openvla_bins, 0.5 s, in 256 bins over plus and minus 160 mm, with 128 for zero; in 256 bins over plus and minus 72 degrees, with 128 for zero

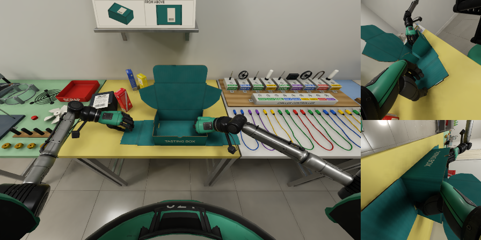R 106 38 649, 1 -2 100, -99 12 1, 0, tips 14 39 124, 19 52 126, 4 50 123, -12 46 121, -27 48 109. L -277 49 639, 27 48 84, -96 16 21, 29, tips 14 -25 124, 21 -69 125, 4 -69 125, -13 -70 122, -28 -72 110. Base. Head 0 48. Camera 1393, 0 -64 -77

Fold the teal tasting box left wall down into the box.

128 128 128 128 128 128 0 128 128 128 128 128 128 128 128 128 128 128 128 128 128 128 133 128 127 128 128 128 49 130 127 128 128 128 128 128 128 128 128 128 128 128 128 128 128 128 128 128 128
